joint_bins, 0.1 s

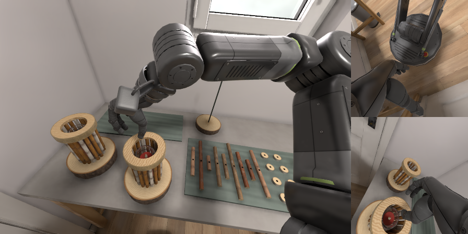R joints 136 40 -97 122 99 -60 42, 402 -35 1025, 0 2 -100, 71 70 1, 39, tips 15 20 124, 24 73 125, 6 73 125, -10 40 66, -21 39 59. L joints 11 61 -42 137 50 -85 -55, 220 263 639, 16 45 -88, 38 79 48, 96, tips 15 12 123, 21 -106 124, 4 -106 125, -13 -107 122, -28 -104 102. Torso joints 183. Base. Head -24 32. Camera 156 -35 1274, 68 -35 -65, -41 -91 7

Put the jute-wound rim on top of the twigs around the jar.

130 141 131 133 134 123 121 146 128 123 128 128 132 128 128 133 128 128 128 128 128 128 128 128 128 128 128 128 128 128 255 128 128 128 128 128 128 128 128 128 128 128 128 128 128 128 128 128 128 128 128 128
